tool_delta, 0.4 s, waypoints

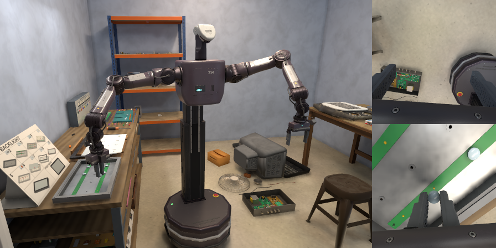R -448 602 1098, 0 100 0, 53 0 85, 17. L 639 521 1303, 0 100 0, -96 0 -29, 110. Base. Camera 1418, 0 30 96, 100 1 0

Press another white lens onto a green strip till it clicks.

R500500513500500500492 L500500500 B500500500
